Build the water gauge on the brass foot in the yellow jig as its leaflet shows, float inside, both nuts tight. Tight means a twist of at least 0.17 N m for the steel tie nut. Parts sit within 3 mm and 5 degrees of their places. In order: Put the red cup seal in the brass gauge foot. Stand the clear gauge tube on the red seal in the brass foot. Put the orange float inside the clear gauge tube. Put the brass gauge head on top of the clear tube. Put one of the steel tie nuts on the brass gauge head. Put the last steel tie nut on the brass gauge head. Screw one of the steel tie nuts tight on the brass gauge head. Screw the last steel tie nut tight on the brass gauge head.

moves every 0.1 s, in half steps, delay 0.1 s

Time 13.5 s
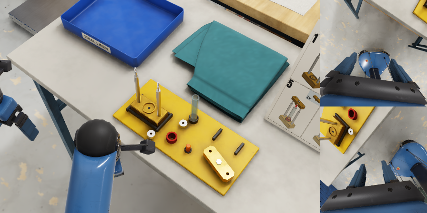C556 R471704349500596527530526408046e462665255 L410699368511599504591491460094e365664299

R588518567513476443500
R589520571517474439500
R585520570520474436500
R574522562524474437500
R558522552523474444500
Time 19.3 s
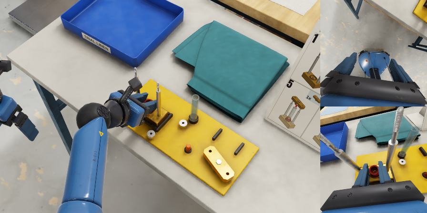C556 R490714399551559563578500437028e462660285 L410699368511599504591491460094e365664299

R500510500
hold
hold
R500502500500500500514
R500500500500500500507
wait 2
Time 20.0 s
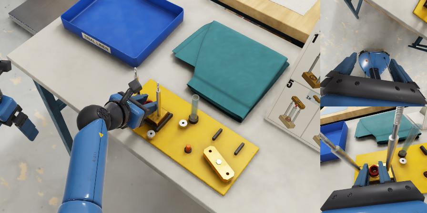C556 R490715399551559563578500437028e462660285 L410699368511599504591491460094e365664299

hold
hold
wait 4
R497490494
R491484489500502500500
R482490475499504501500
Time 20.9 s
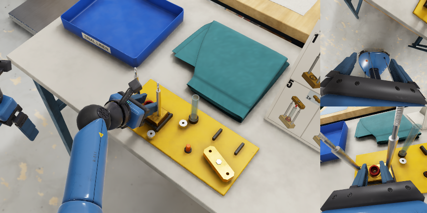C556 R490714399551559563578500437035e462660284 L410699368511599504591491460094e365664299

R474494461500506503504
R475496443500506503500
R487492432500506503500
R523486439501506501500
R560478452501506499500
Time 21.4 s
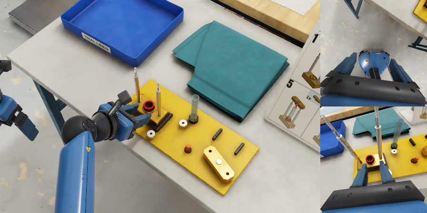C556 R485712387552561560575501433035e461663273 L410699368511599504591491460094e365664299

R588478468501504499500
R597484485503502497500
R591496509504502493500
R574506529504500493500
R549508533503498494500
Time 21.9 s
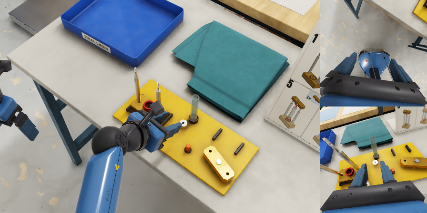C556 R506708380556558560573501431039e464664266 L410699368511599504591491460094e365664299

R526506525
R510504512
hold
R500498500
hold
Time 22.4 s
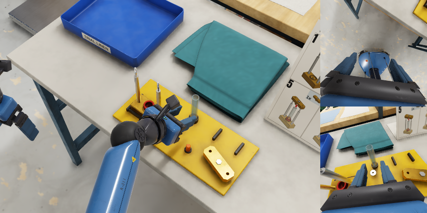C556 R514710385557556561573500432039e465663272 L410699368511599504591491460094e365664299

hold
hold
hold
R506504508501500499497
R516510518
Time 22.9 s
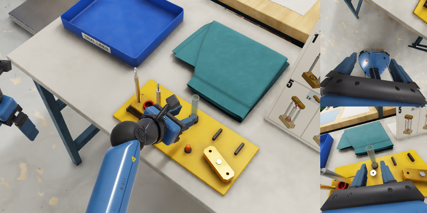C556 R514710385557556561573500432039e465663272 L410699368511599504591491460094e365664299

R525512526500500500507
R529512533
R526506530
R519502521
R510500510
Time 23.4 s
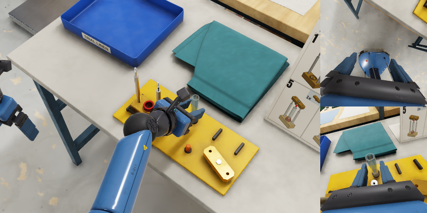C556 R521712393557555561573500432036e468661281 L410699368511599504591491460094e365664299

hold
hold
R497498500500500500472
hold
hold
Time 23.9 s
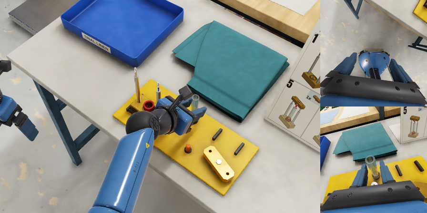C556 R521712394557555561573500432036e469660283 L410699368511599504591491460094e365664299

hold
hold
hold
hold
hold
hold
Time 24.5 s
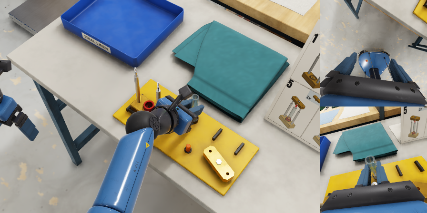C556 R521712394557555561573500432019e469660283 L410699368511599504591491460094e365664299

hold
R500488500
R499474499
R493468493
R484468485500498500500
R467466468500496500500
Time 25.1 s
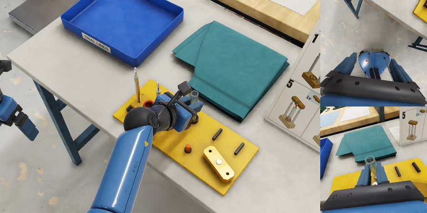C556 R520707393557555561573500432019e468661281 L410699368511599504591491460094e365664299

R445464453501496499500
R427468447501496499500
R414472454500496500500
R409480477500496500500
R410490505500496500500
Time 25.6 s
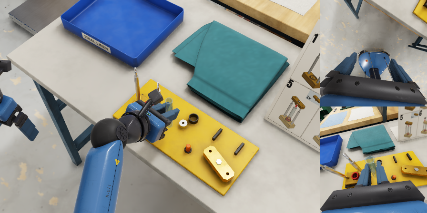C556 R502698381554555563576500435019e463664266 L410698368511599504591491460094e365664299

R423500537
R439506558500498500500
R462506552499498501500
R480502533
R492498514
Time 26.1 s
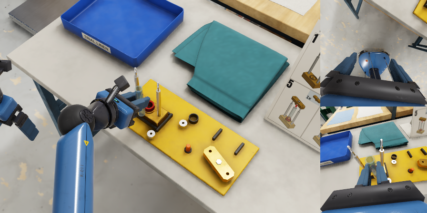C556 R486699392553555564577500436019e461663273 L410699368511599504591491460094e365664299

R497498503
hold
hold
hold
hold
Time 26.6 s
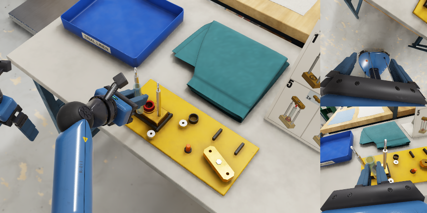C556 R485699393553555564577500437019e461662275 L410699368511599504591491460094e365664299

hold
hold
R506500506
R513502512
R520504522
R522504529
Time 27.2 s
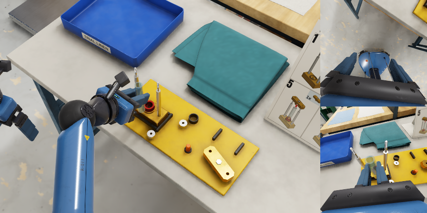C556 R486699394553555564577500437019e461662277 L410699368511599504591491460094e365664299

R519504526
R513504515
R506504506
R501506501
R500510500
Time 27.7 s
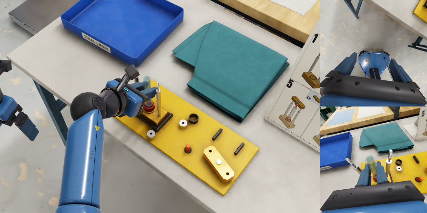C556 R491700400553556564577500437019e462661282 L410699368511599504591491460094e365664299

R500514500
R500516500
R500524497
R501526499
hold
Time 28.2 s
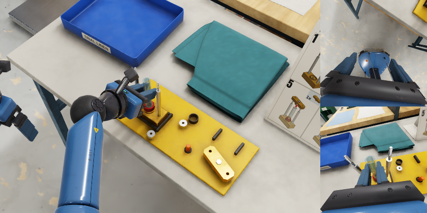C556 R490702400553554565577500437019e462661282 L410698368511599505591491460094e365664299

hold
R503516500
R501506499
R500480503
R494470494
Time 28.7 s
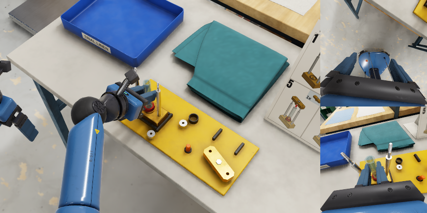C556 R491703400553555564577500437019e462661282 L410699368511599504591491460094e365664299

R484476479
R475488468
R477496469
R482500478
R491500489
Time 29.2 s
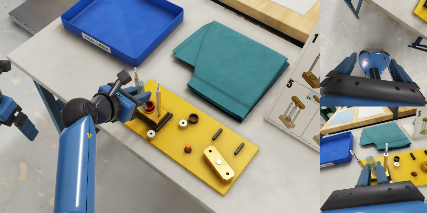C556 R486698394553555564577500437019e461662277 L410698368511599505591491460094e365664299

hold
hold
hold
hold
hold
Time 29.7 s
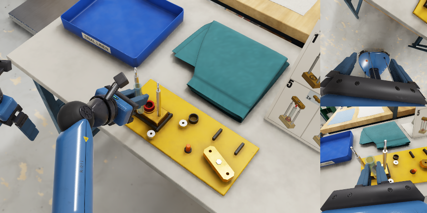C556 R485699393553556564577500437019e461663275 L410699368511599504591491460094e365664299

hold
R504502507
R510502515
R518504522
R522506526
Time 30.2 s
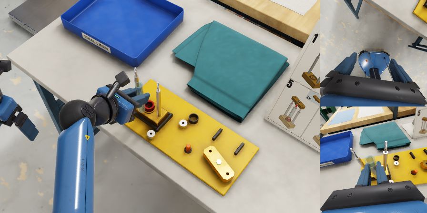C556 R486699394553555564577500437019e461662277 L410699368511599504591491460094e365664299

R519504524
R512504517
R506504508
R501508501
R499510499
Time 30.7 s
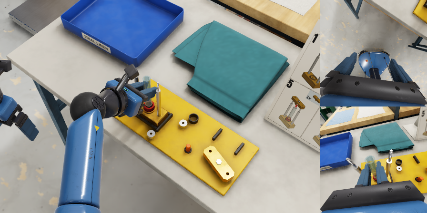C556 R491700400553556564577500437019e462661282 L410699368511599504591491460094e365664299

R499514499
R500516500
R500518500
hold
hold
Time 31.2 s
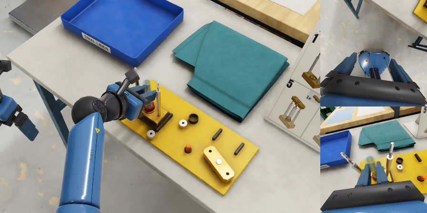C556 R490704400553555564577500437019e462661283 L410699368511599504591491460094e365664299

hold
hold
R500504500
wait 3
R500504500500500500514
R500502500500500500508
hold
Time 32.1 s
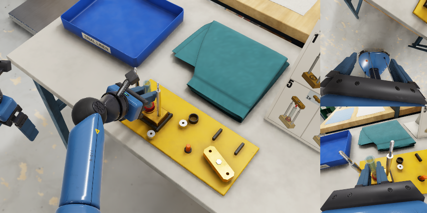C556 R490705400553555565577500437019e461661283 L410699368511599504591491460094e365664299

R500502500
hold
hold
hold
hold
hold
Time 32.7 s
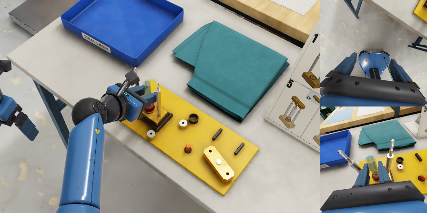C556 R490705400553555565577500437027e461661283 L410699368511599504591491460094e365664299

hold
R500498500
hold
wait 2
R493500490
R487500479
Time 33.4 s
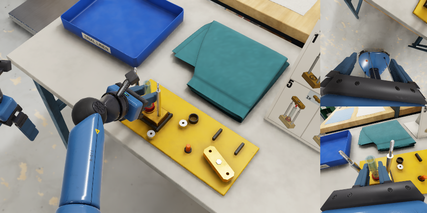C556 R490705400553555565577500437027e461661283 L410699368511599504591491460094e365664299

R482500466500498500500
R483500457500496503506
R509506445
R537512435499498501500
R558516434499500501500
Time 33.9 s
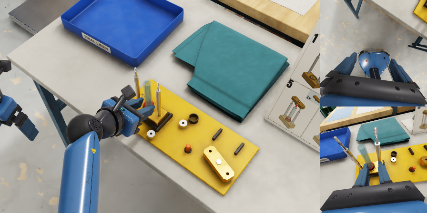C556 R489706388551556565579501438029e462663272 L410699368511599504591491460094e365664299

R569516433499502501500
R573516435499506501500
R572516439497508500500
R560516449497508500500
R547514462497508500500
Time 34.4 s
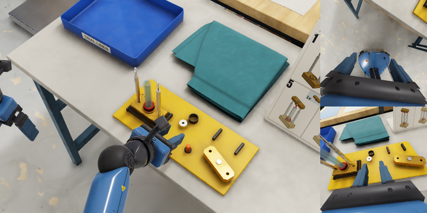C556 R508710370552558562576501435033e462665257 L410699368511599504591491460094e365664299

R531512479497508500500
R515512495
hold
R501502501
hold
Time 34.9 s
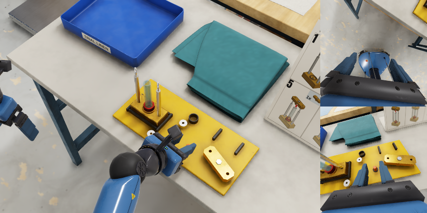C556 R513713367555559559573500432033e462665255 L410699368511599504591491460094e365664299

hold
hold
R506506506500500500497
R510514510
R512522514500500500507
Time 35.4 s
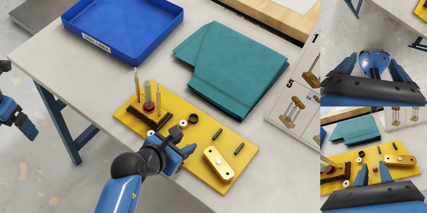C556 R514714367555559559573500432033e462665256 L410699368511599504591491460094e365664299

R513526515
R512524511
R506518506
R501510501
hold
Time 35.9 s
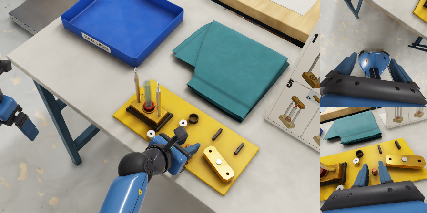C556 R517720370555559559573500432030e464664261 L410699368511599504591491460094e365664299

hold
R500498500500500500470
R500500500
hold
hold
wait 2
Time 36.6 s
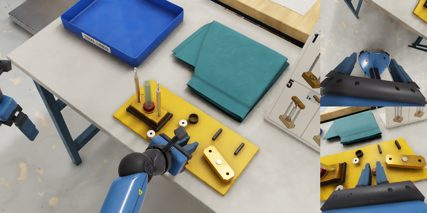C556 R517720370555559559573500432011e464664261 L410699368511599504591491460094e365664299

hold
hold
R500488500
R497474500
R483454506
R468440516500498500500
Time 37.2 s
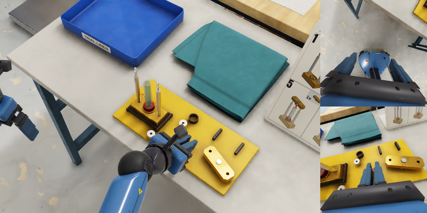C556 R517718370555559559573500432011e463664260 L410699368511599504591491460094e365664299

R452434524500496500500
R440432531500496500500
R433434536500496500500
R432436537500496500500
R430438538500496500500
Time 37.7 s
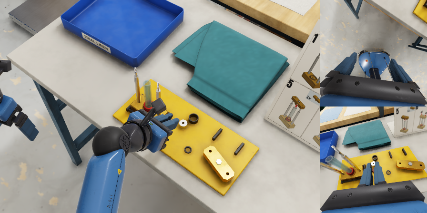C556 R503700377553559561575500434011e463664262 L410699368511599504591491460094e365664299

R430440538500496500500
R436446536
R443452531500498500500
R460466522
R476480513
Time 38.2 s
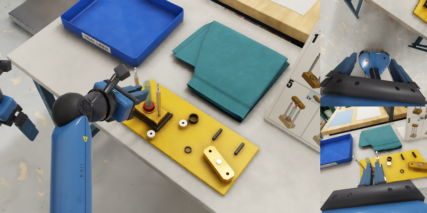C556 R485685387552559562577500436011e461663272 L410699368511599504591491460094e365664299

R490492507
hold
R500500500500498500500
hold
hold
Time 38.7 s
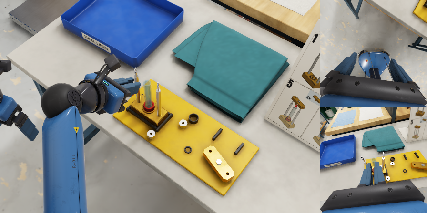C556 R482682389551559562578500437011e460663274 L410699368511599504591491460094e365664299

hold
hold
R510500510
R519502521
R528504535
R534506543
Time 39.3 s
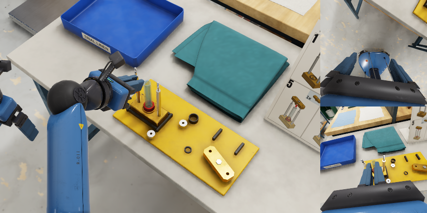C556 R485682392551559563578500437011e461662276 L410699368511599504591491460094e365664299

R529504539
R520504528
R510504512
R503504503
R500506500
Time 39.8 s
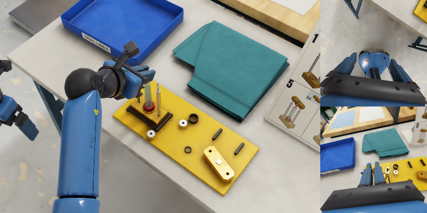C556 R491684400551559563578500437011e462660284 L410699368511599504591491460094e365664299

R500510500
R500514500
R500514500
R499508499
R499502499
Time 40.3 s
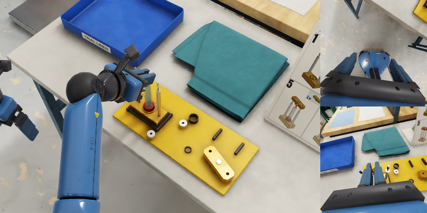C556 R491687400551559563578500437011e462660284 L410699368511599504591491460094e365664299

hold
hold
R500498500500500500514
R500498500500500500511
hold
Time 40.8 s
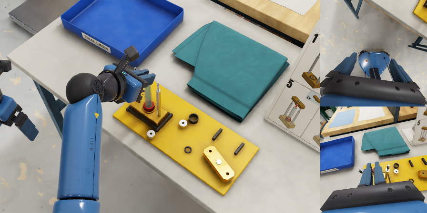C556 R490687400551559563578500437011e462660283 L410699368511599504591491460094e365664299

hold
hold
hold
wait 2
R493496490
R485492481502502504500
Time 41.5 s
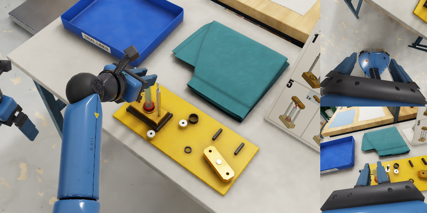C556 R490687400551559563578500437022e462660283 L410699368511599504591491460094e365664299

R484492476510512518500
R485494475519522535531
R489494473524530548500
R495498470527536553500
R502498469525538555500
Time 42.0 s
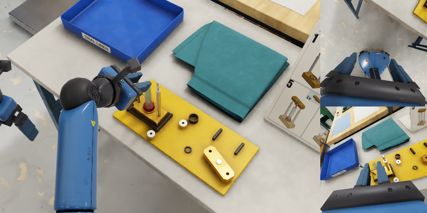C556 R487686393546563563564525428029e462662278 L410699368511599504591491460094e365664299

R509500467524538556500
R512502467524538556500
R515504464521540556500
R519504463518542556500
R522504463518542556500
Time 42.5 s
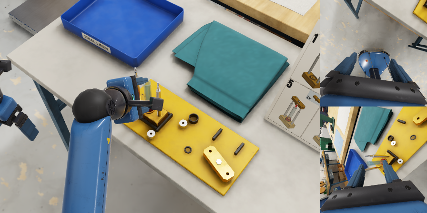C556 R489686384534569564511565424053e463664269 L410699368511599504591491460094e365664299

R523506464518542556500
R526506464516544556500
R529510464514544555500
R529510467513544553500
R530510465511544555500
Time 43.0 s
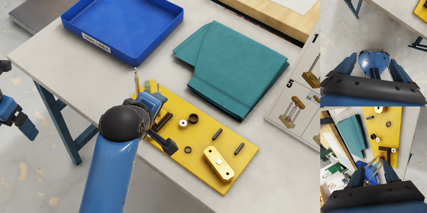C556 R496688374522573564446564445053e464664261 L410699368511599504591491460094e365664299

R532510467510546556500
R532514467507546556500
R532514470507546556500
R533514471506546555500
R535514472503546555500
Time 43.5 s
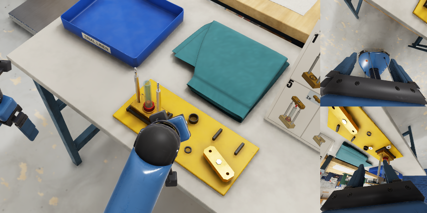C556 R504691365510576565405526484053e463665258 L410699368511599504591491460094e365664299

R533514474503546555500
R535514475503546555500
R533516477500546555500
R535516478499546557500
R533518479497546555500
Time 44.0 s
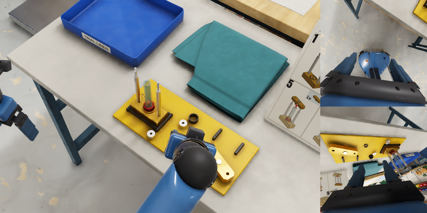C556 R513695358497576565408473527053e465665259 L410699368511599504591491460094e365664299

R534518482497544555500
R534520482494544555500
R535520484493544557500
R535518486491544555500
R534518488490544557500
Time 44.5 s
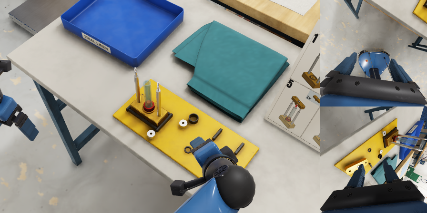C556 R523700353485573567453435560053e470664263 L410699368511599504591491460094e365664299

R532518489487544557500
R531518491487544557500
R530518492487542557500
R527518492484540557500
R525516497482540557500
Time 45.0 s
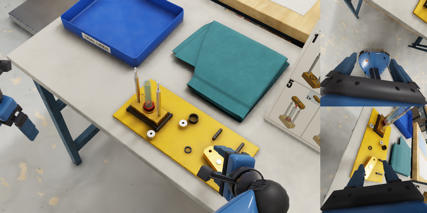C556 R532706350472568568526437573053e482662268 L410699368511599504591491460094e365664299

R521514498482540557500
R518512498482540557500
R514512500479538557500
R507508501480534553500
R503506503483528544500
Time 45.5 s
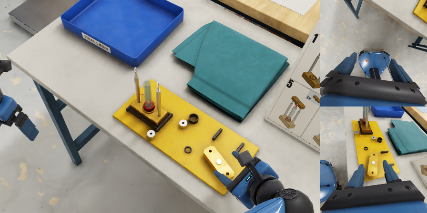C556 R537710349462563568573475563053e490659271 L410699368511599504591491460094e365664299

R500506503488518530500
R497508506492510514500
R497504503497504506500
hold
hold
